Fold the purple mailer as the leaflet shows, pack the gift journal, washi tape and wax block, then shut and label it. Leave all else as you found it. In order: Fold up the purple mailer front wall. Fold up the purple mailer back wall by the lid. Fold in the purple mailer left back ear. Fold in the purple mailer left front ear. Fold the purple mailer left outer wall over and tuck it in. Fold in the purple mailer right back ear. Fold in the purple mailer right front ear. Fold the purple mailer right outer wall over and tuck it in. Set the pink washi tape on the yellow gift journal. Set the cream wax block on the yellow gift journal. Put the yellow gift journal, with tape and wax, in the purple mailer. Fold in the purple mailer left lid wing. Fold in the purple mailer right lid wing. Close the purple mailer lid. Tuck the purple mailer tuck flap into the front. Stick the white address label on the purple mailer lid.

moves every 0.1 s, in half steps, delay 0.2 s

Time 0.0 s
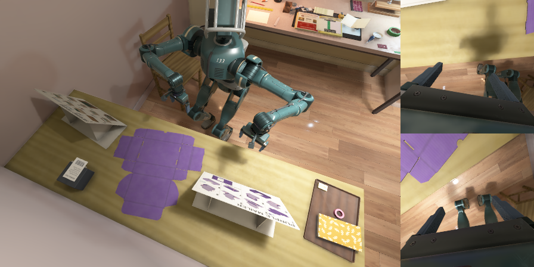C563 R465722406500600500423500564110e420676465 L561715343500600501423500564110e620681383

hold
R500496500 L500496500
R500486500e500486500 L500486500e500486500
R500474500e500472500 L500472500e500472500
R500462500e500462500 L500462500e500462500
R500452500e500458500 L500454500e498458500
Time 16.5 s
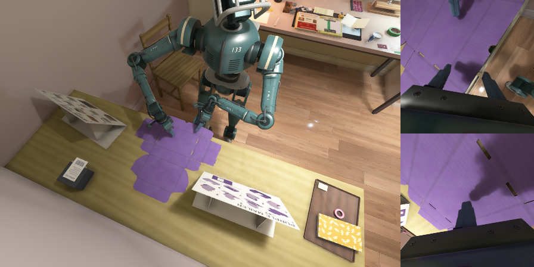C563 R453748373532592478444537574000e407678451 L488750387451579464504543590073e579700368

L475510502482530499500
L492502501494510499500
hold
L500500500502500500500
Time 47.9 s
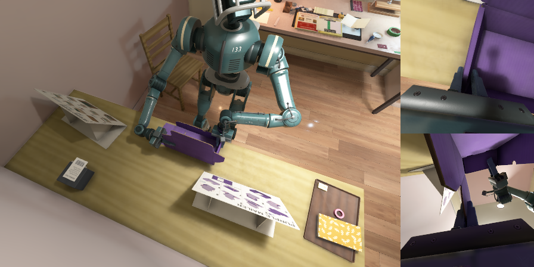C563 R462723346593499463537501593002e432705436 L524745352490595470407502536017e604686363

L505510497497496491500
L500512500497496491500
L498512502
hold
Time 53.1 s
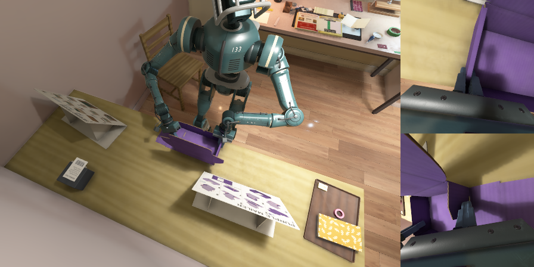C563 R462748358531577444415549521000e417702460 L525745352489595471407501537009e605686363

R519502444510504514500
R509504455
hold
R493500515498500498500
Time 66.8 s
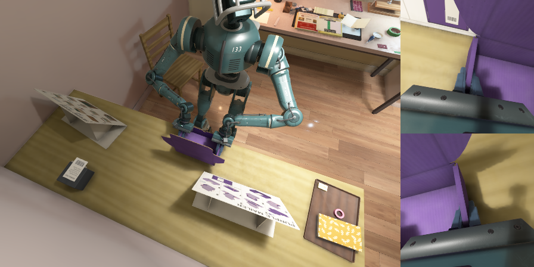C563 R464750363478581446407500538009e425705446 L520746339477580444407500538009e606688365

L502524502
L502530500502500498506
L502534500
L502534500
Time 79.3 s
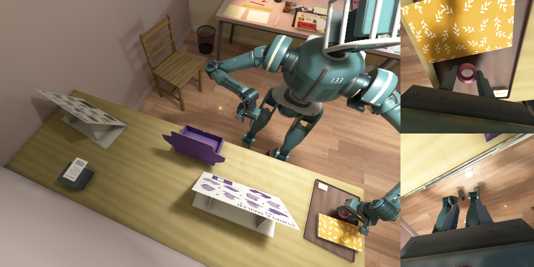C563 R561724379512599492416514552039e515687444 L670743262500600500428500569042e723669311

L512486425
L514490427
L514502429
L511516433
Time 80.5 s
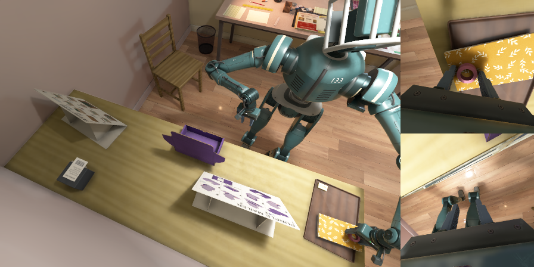C563 R561724379512599492416514552039e515687444 L674745238500600500428500569056e706672303

L500478500
L499458506498504500500
L490466537498524500500
L480482572500544500497
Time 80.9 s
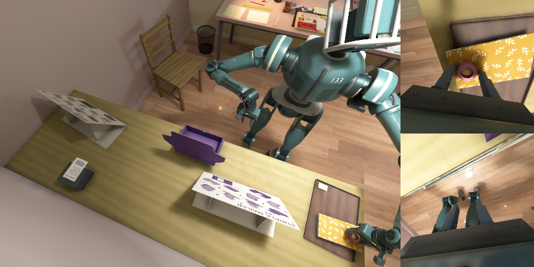C563 R561724379512599492416514552039e515687444 L674742238500600500428500570057e706671303

L475496587500554498500
L475500587500556498500
L473504589502556500500
L473504589502556500496
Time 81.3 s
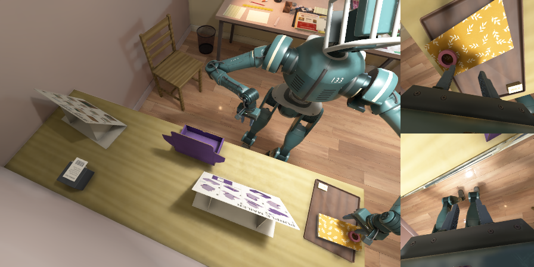C563 R561724379512599492416514552039e515687444 L670738253501600499455501589054e718668307

L474504587502556500500
L474504587502556500500
L474502587502556500500e515494509
L476502585500554500500e511492506
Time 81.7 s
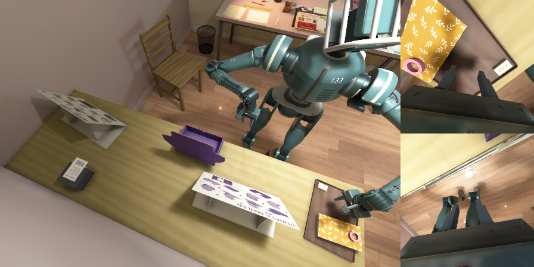C563 R561724379512599492416514552039e515687444 L664739272500600499497501600050e725667311

L474502585500554500500
L476502581502550500497
L486502548502530500500
L495502517
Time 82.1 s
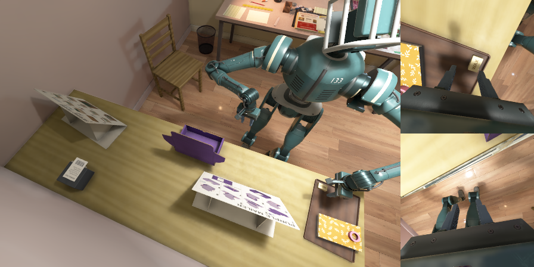C563 R561724379512599492416514552039e515687444 L658739291500600499538501593050e728666313

L498502500500502500500
hold
L500500500
hold
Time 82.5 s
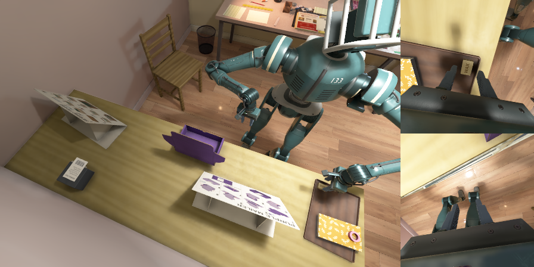C563 R561724379512599492416514552039e515687444 L657739296500600500546500589047e728667313

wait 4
L500500498
hold
hold
hold
L507526497500496500503
L511550494500494500500
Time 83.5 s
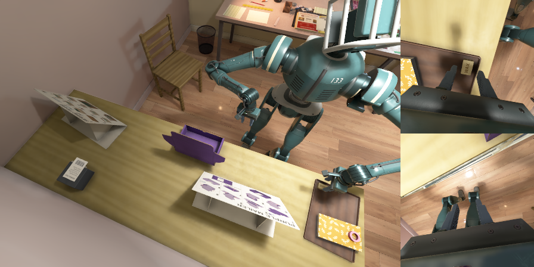C563 R561724379512599492416514552039e515687444 L657739295500600500546500589047e728667313

L509548495
L504534499500498500500
L500528502
L500526500
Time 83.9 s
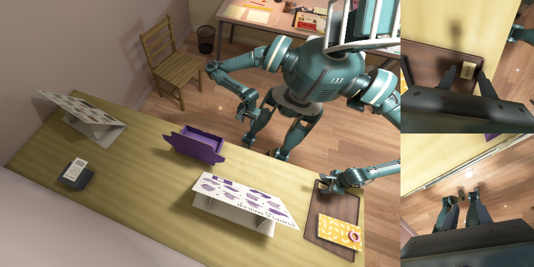C563 R561724379512599492416514552039e515687444 L658748294500600500544500590050e727669313

L500518500
L500518500500500500495
hold
L500518498498500502495
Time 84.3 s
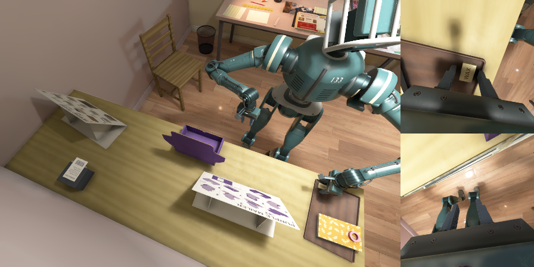C563 R561724379512599492416514552039e515687444 L658750295500600501543499590050e727670313

hold
L500518498498500502495
hold
L501516496496500501495
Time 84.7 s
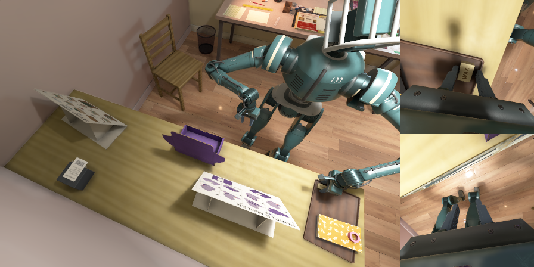C563 R561724379512599492416514552039e515687444 L658750295501600502543498590039e726670313

hold
L501518496496500501495
hold
L500518498498500502495
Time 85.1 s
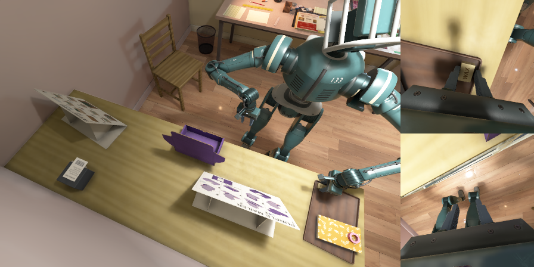C563 R561724379512599492416514552039e515687444 L658750295501600501543499590030e726670313

hold
L500518498498500502495
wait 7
L500514498
L500506498
L500488498
L500462498
L500454498
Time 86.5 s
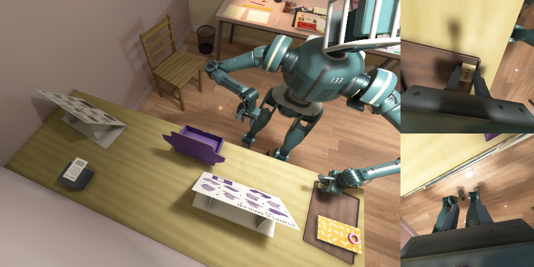C563 R561724379512599492416514552039e515687444 L658750295500600501543499590029e726670313

L500476500
hold
hold
hold
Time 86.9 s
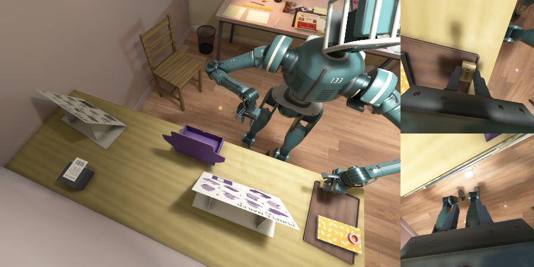C563 R561724379512599492416514552039e515687444 L658743295500600500543500590029e728668314

L494496463
L488494423
L487492409e463496476
L488492411
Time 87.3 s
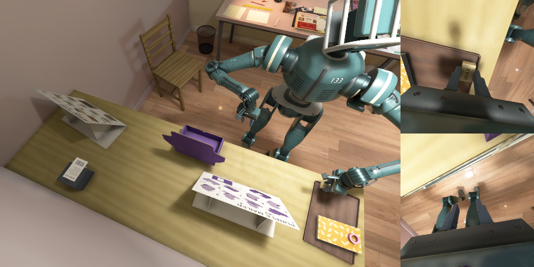C563 R561724379512599492416514552039e515687444 L658743291500600500543500590029e727668313

L488492411
L488494411
L487496409
L486500413
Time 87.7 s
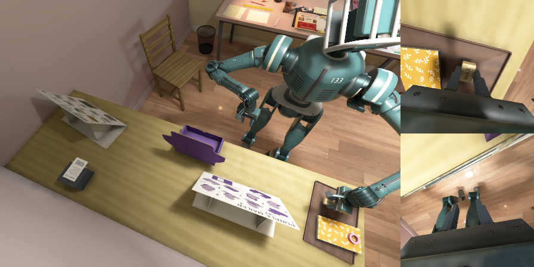C563 R561724379512599492416514552039e515687444 L655741271500600500543500590029e718668308

L486508411
L489516419
L494520452
L499518484
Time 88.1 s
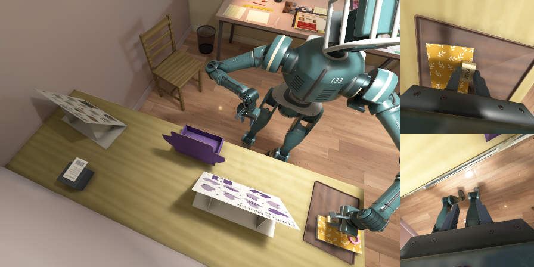C563 R561724379512599492416514552039e515687444 L652741251500600501543500590029e705671302

L500514498
L502514500500500500516
hold
hold
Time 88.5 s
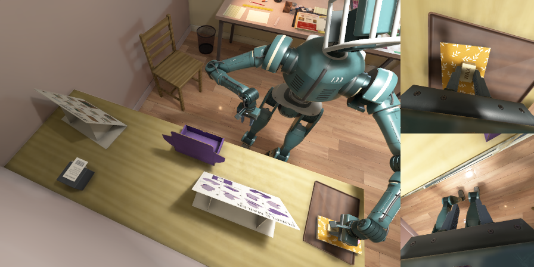C563 R561724379512599492416514552039e515687444 L651743245500600500543500590029e698672301

hold
L500494500
L500476498
L507458497500498500540
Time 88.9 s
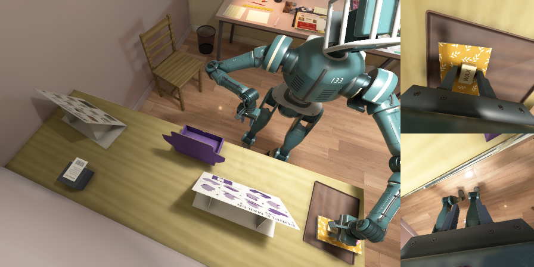C563 R561724379512599492416514552039e515687444 L651745245500600500543500590045e698673301

L536458490500488500540
L560470480500478500540
L545484485500482500540e520486501
L515496494500494500540
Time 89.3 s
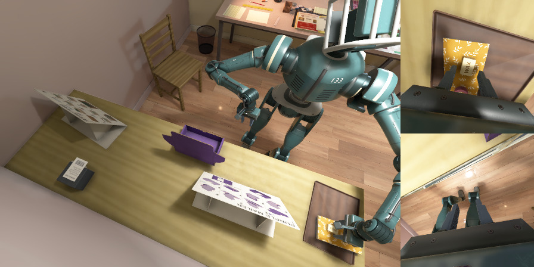C563 R561724379512599492416514552039e515687444 L655738244500600500540500592054e701670301

L500500500500500498538
hold
L500500500500500500500
hold
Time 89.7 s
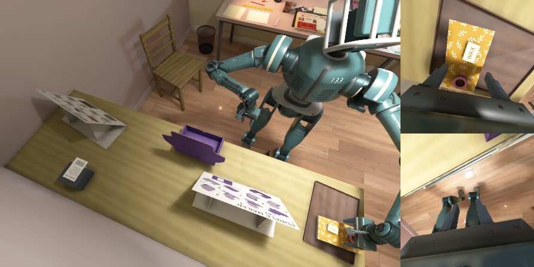C563 R561724379512599492416514552039e515687444 L660736242500600500533500595090e704668302

hold
hold
L495526491
L494548485
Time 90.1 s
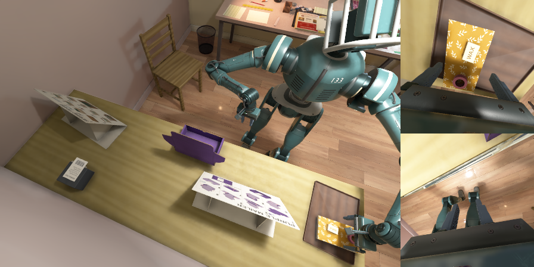C563 R561724379512599492416514552039e515687444 L661736242500600500532500595110e704668302

L496548489
L499534496
L500528500
L500526500
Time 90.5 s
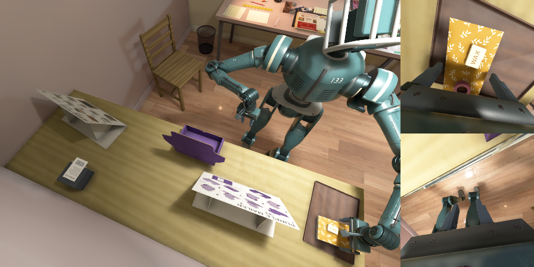C563 R561724379512599492416514552039e515687444 L660743240500600500533500595110e699672301

L500516500
hold
hold
L500500500500500500460
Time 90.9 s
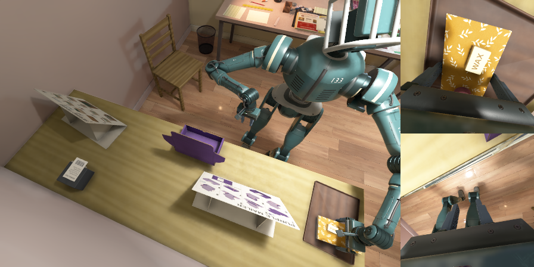C563 R561724379512599492416514552039e515687444 L660749240500600500532500595110e698674301

L500500500500500500460
L500500500500500500460
L500500500500500500490
L500500500500500500490
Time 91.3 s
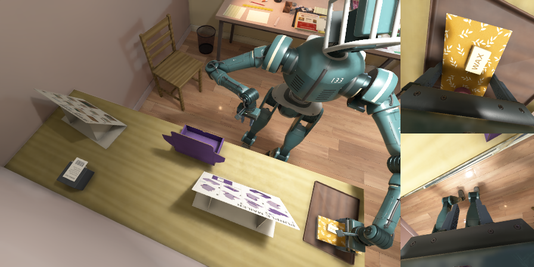C563 R561724379512599492416514552039e515687444 L660749240500600500533500595105e698674301

L500500500500500500490
L500496500
L500488500
L500470500
L500450500
L500450500
hold
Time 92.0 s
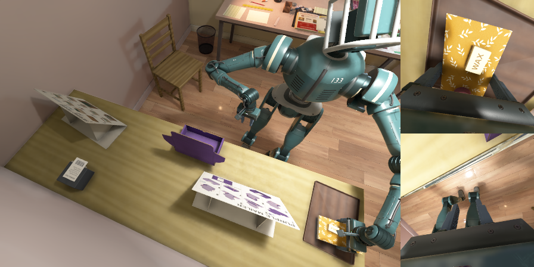C563 R561724379512599492416514552039e515687444 L660746240500600500533500595105e699673301

L500494500
hold
hold
L480488535500502500500
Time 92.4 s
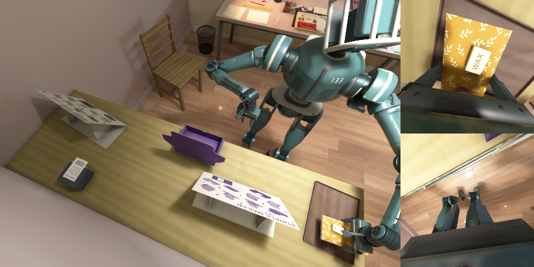C563 R561724379512599492416514552039e515687444 L660740240500600500533500595105e700670301

L460480570500506500500e541484509
L454478584500506500500
L456478584500506500500
L453478586502506500500
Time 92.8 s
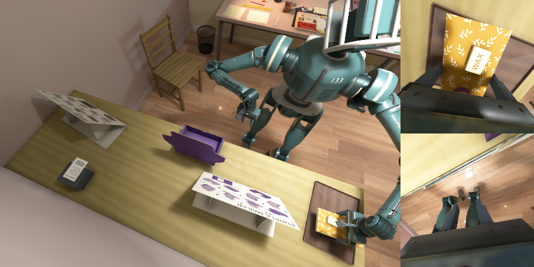C563 R561724379512599492416514552039e515687444 L654737249500600499535500594105e705669302

L452478583502506500500
L448480583500506500500
L445484578500504500500
L437486573502504500500e469494489
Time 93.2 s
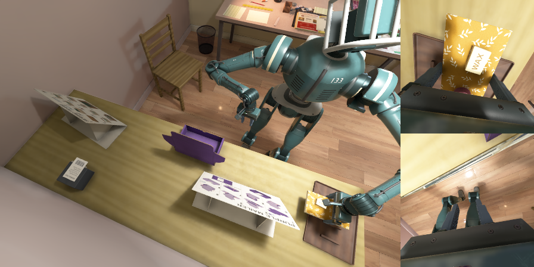C563 R561724379512599492416514552039e515687444 L644733268500600500539500592105e709668303

L432490570502504500500
L428492565500504500500
L427496563500504500500
L423496558
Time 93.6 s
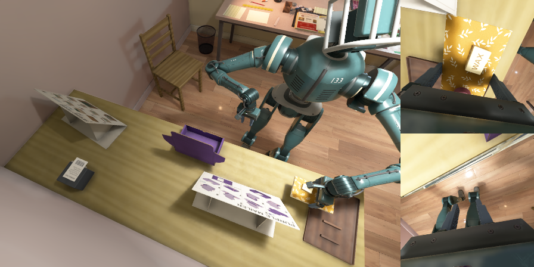C563 R561724379512599492416514552039e515687444 L629730284501600500542500591105e703667301

L422498558502504502500
L422498558
L424498556500502500500
L423496558500502500500e420502503
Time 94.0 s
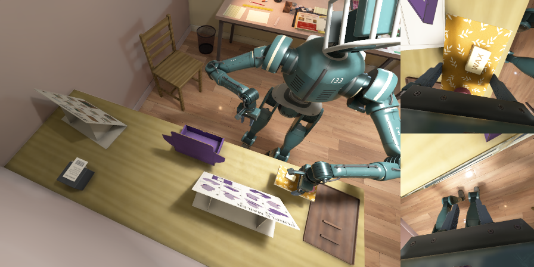C563 R561724379512599492416514552039e515687444 L612730297500600500544500590105e689670299

L423496558500504500500e422500507
L422496558e421502513
L428498553e424504518
L456498533500502502500e453502513
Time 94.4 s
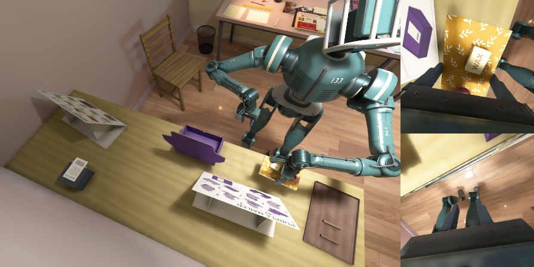C563 R561724379512599492416514552039e515687444 L595729310501600500546500589105e672671300

Le487502504
hold
hold
hold
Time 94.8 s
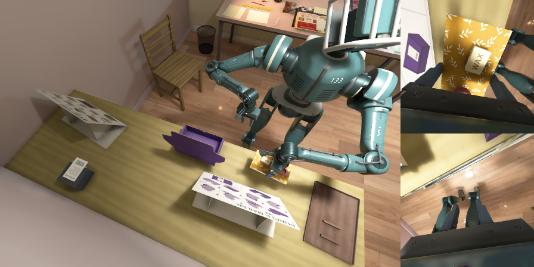C563 R561724379512599492416514552039e515687444 L587729316500600500547500588105e661672303

B500498500
B500496501
B500493501
B500489501
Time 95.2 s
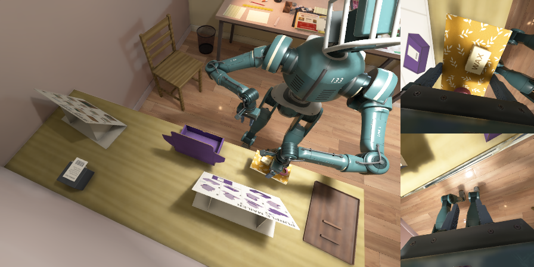C563 R561724379512599492416514552039e515687444 L587729316500600500547500588105e661672303

B500486501
B500484502
B501482502
B501479503
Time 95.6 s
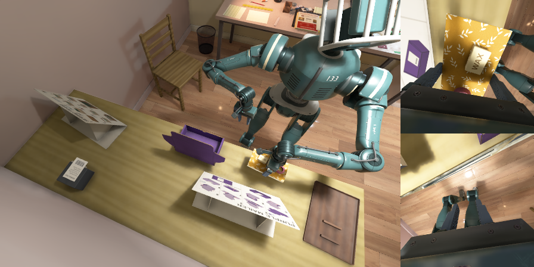C563 R557724381512599492416514552039e511687446 L583729318500600500546500589105e658672305

B500476503
B500473503
B501471503
B501470504
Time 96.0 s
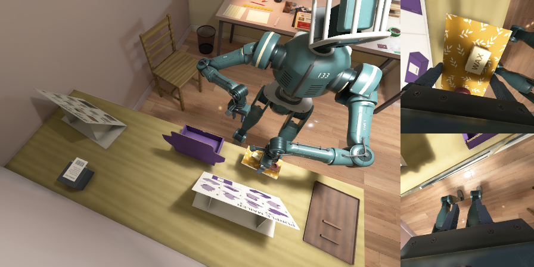C563 R549724386512599493415514551039e503687449 L575729323500600500546500589105e651672310

B501468504
B500467504
B500465504
B501464505
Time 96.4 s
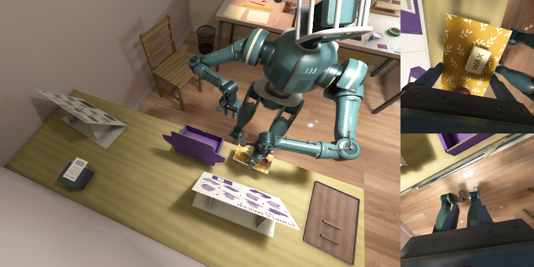C563 R537724392512599493415514550039e491687455 L564729329500600500545500589105e640672317

B501463505
B501462504
B501462504
B501462505
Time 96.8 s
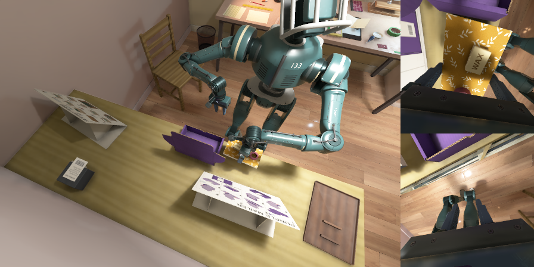C563 R523724398512599493414514549039e476687461 L552729336500600500543500590105e628672325

B500461505
B500462505
B501462504
B501463504
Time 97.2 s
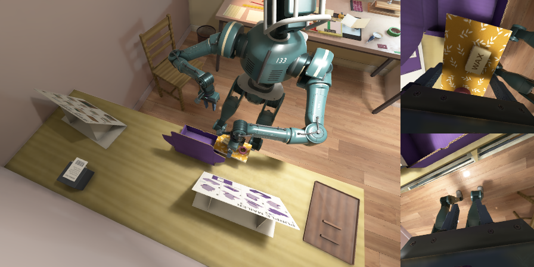C563 R509724406512599493413514548039e461687467 L538729344500600500542500591105e614672334

B501464504
B501465505
B501467504
B500468504
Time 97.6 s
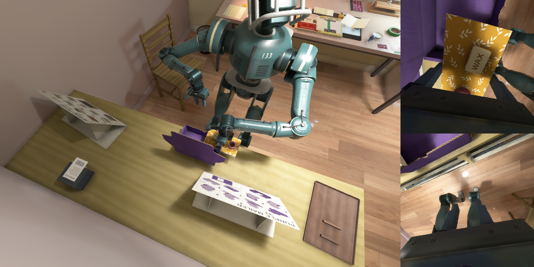C563 R494724412512599493413514547039e446687473 L525729351500600500541500591105e601672342

B500470504
B500472504
B501475503
B501476502
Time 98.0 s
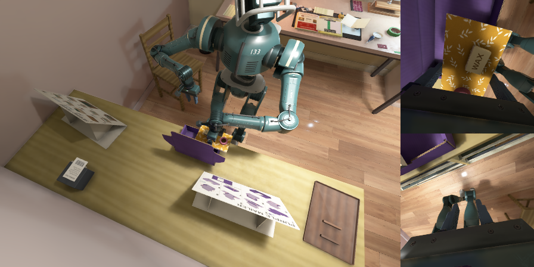C563 R482724418513599493412514545039e432687478 L513729356500600500540500592105e589672349

B500479502
B500481502
B500484502
B500487502
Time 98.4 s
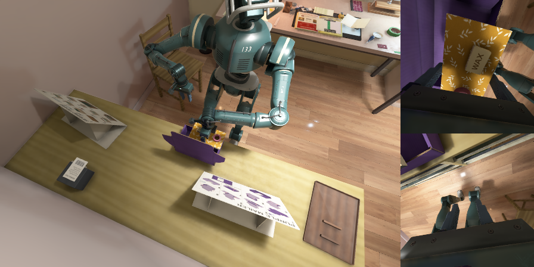C563 R474724421513599493412514545039e423687482 L505729361500600500539500592105e581672354

B500490502
B500493501
B500496500
hold
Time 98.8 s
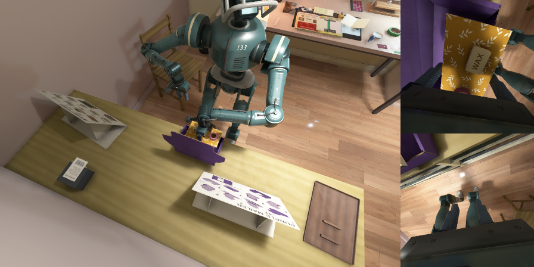C563 R469724423513599493411514544039e417687484 L501729363500600500538500592105e576672357

hold
L489502482
L476508464500498500500
L471510457
